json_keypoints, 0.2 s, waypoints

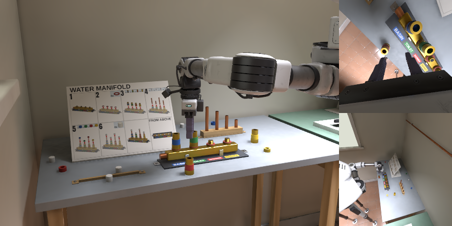R 635 172 954, 1 0 -100, 56 -83 1, 50. Base. Camera -32 1021 1292, 65 -72 -24, -75 -66 -2
{"arm": {"points": [634.5, 172.4, 1074.2, 615.7, 201.1, 954.0, 654.7, 142.9, 954.4]}, "base": [0.0, 0.0, 0.000]}

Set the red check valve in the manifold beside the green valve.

{"arm": {"points": [615.5, 206.8, 1038.6, 592.8, 232.6, 918.4, 639.4, 180.2, 918.8]}, "base": [0.0, 0.2, 0.000]}
